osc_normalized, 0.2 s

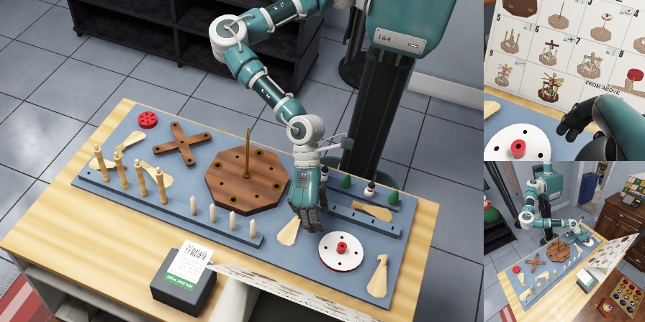R 589 -16 910, 2 42 -91, 100 -1 2, 40, tips 15 19 124, 23 74 125, 6 74 125, -10 40 66, -21 39 60. Base. Camera 1282 65 1948, -58 -25 -78, -40 92 1

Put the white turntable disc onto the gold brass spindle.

[0.062, 0.172, -0.152, 0.012, 0.007, 0.015, 0.16, 0.000, 0.000, 0.000, 0.000, 0.000, 0.000, 0.000, 0.000, 0.000, 0.000, 0.000, 0.000, 0.000, 0.000, 0.000, 0.000, 0.000, 0.000]
